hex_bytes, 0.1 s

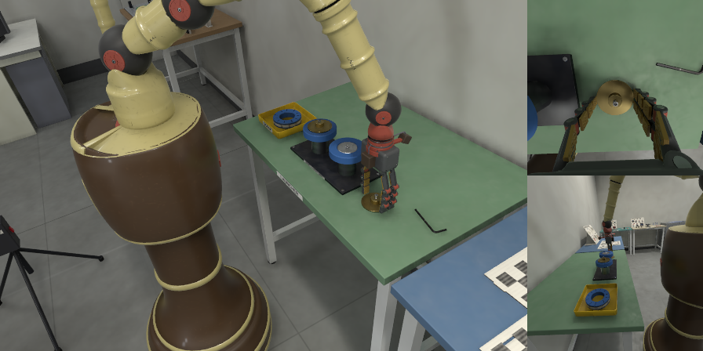R 231 757 820, 0 100 0, 47 0 -88, 76. Base. Camera 782, -7 62 78, 99 11 0

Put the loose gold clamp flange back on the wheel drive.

7F8804801800800800BAB800800800
